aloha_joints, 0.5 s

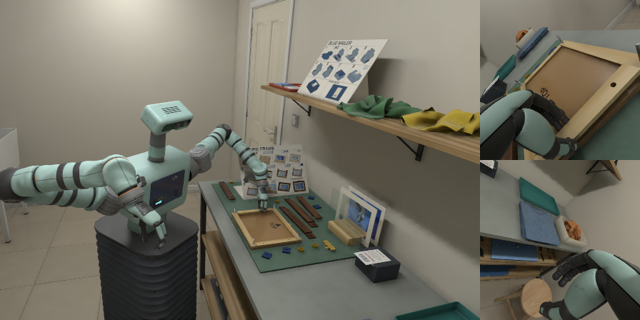R joints 65 119 -31 123 128 -80 57, 407 -356 1154, 0 0 -100, 100 3 0, 33, tips 13 17 105, 20 62 105, 6 62 105. L joints 100 128 -130 116 147 -39 -62, 300 464 869, -4 -3 -100, -76 65 1, 19, tips 12 -21 105, 20 -53 105, 5 -53 105. Torso joints 218. Base. Camera 960 -847 1635, -49 81 -33, 84 54 5
[1.748, 2.230, -2.272, 2.017, 2.568, -0.680, -1.090, 0.24, 0.012, -0.021, 0.105, 0.020, -0.053, 0.105, 0.005, -0.053, 0.105, 1.129, 2.079, -0.535, 2.144, 2.231, -1.390, 0.996, 0.41, 0.013, 0.017, 0.105, 0.020, 0.062, 0.105, 0.006, 0.062, 0.105, 0.218, 0.000, 0.000, 0.000]

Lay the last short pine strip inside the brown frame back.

[1.755, 2.229, -2.286, 2.009, 2.579, -0.682, -1.108, 0.05, 0.014, -0.038, 0.101, 0.019, -0.045, 0.103, 0.005, -0.046, 0.102, 1.129, 2.080, -0.535, 2.145, 2.231, -1.390, 0.996, 0.40, 0.013, 0.017, 0.104, 0.020, 0.062, 0.105, 0.006, 0.061, 0.105, 0.218, 0.000, 0.000, 0.000]
